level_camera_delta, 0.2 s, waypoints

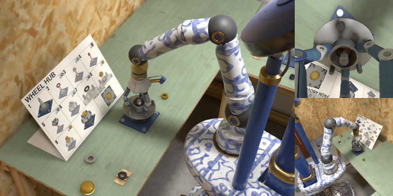R -31 1257 1164, -1 100 1, -39 1 -92, 50, tips 0 -32 145, 29 15 146, -28 20 146. Base. Camera 2203, 0 73 69, 100 0 0

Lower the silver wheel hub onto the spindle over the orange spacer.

R500502500500500499487t500499500i500500501m499500500 B500500500
